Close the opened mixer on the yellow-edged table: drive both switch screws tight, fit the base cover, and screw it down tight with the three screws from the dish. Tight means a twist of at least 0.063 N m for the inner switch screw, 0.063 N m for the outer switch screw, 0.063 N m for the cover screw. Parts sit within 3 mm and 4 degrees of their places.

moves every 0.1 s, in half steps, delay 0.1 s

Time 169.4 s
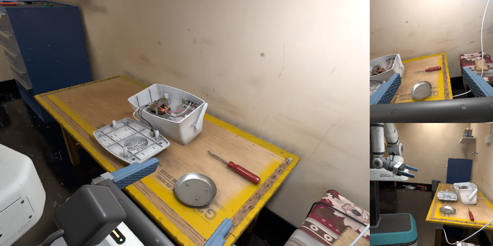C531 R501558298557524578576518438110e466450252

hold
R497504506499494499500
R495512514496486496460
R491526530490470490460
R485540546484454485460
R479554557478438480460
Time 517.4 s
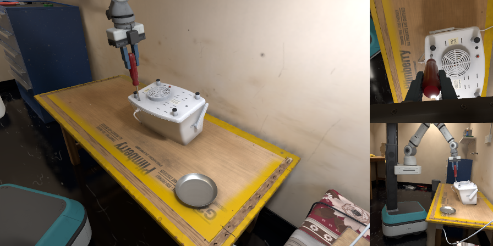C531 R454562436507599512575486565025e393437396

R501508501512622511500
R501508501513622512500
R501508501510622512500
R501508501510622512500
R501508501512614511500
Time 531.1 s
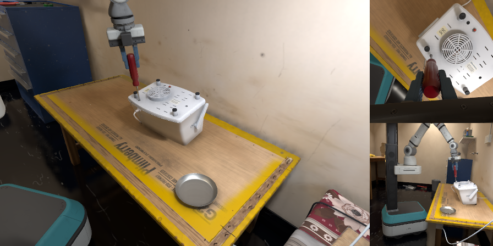C531 R454563437508599512593488535025e393437396

R500500500490386488500
R500498500490386488500
R500498500490384488500
R500500500490384488500
R500500500490384488500
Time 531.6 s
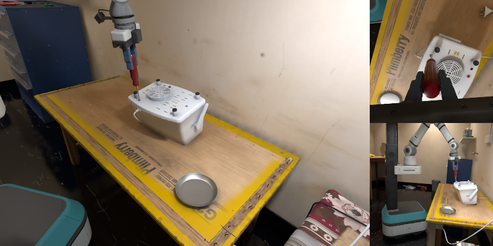C531 R454563437507599511512488598025e394437397

R500498500490384488500
R500498500490384488500
R500500500490384488500
R500500500490384488500
R500500500491384486500
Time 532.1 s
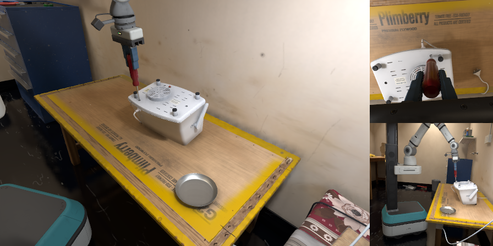C531 R454563437507599510419500558025e394437397

R500498500491386486500
R500498500490386488500
R500500500488384486500
R500500500490384488500
R499498499490384488500
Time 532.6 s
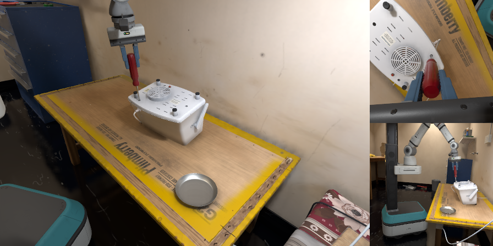C531 R454563437509599509411512457025e393437397

R501498499490384488500
R500500500490384488500
R500500500490390488500
R499500499493414490500
R500500500495444493500
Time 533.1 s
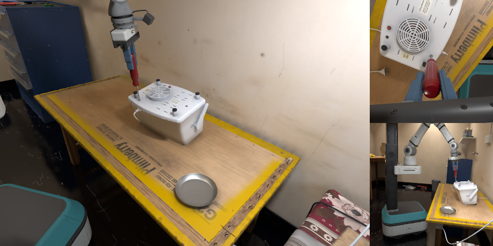C531 R454563437510599510495510401025e393437397

R500504500498472496500
R501508501
hold
R501506501500500500500
hold
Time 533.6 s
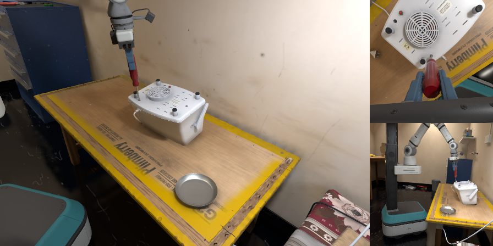C531 R454563437510599511522508403025e393437397

hold
R501508501504550504500
R501508501509598511500
R501508501510618512500
R500508500512622511500
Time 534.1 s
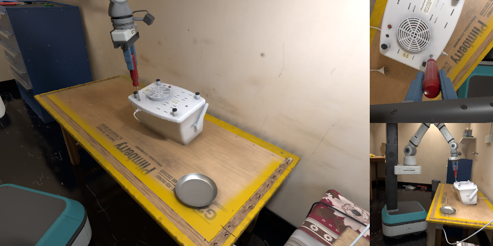C531 R454563437510599510478512403025e393437397

R500508500512622511500
R501508501512622514500
R501508501512622514500
R500508500512622514500
R500508500512622514500
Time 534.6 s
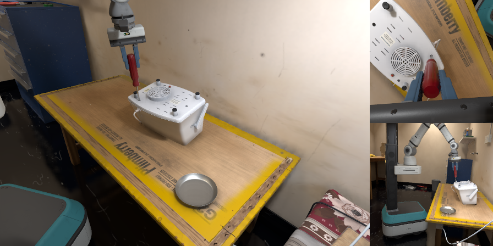C531 R454563437509599509403510477025e393437398

R501508501512622514500
R500508503510622512500
R500508503510622512500
R501508501513620512500
R501508501513620512500
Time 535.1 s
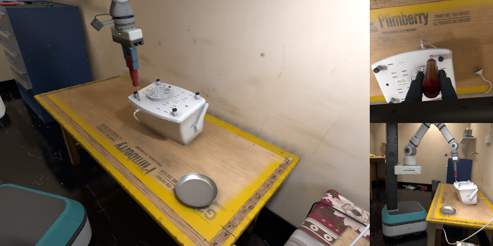C531 R454563437507599510436497577025e394437398

R501508501512622514500
R501508501510622512500
R501508501512622511500
R501508501512622511500
R501508501510622512500
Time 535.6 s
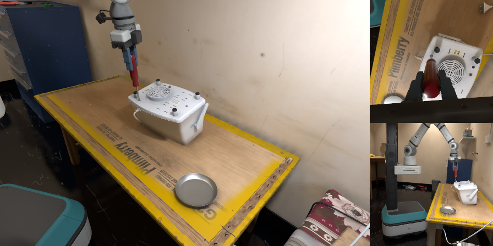C531 R454563437507599512539486591025e394437397

R501508501510622512500
R501508501512622511500
R501508501512622511500
R501508501510622512500
R501508501510622512500
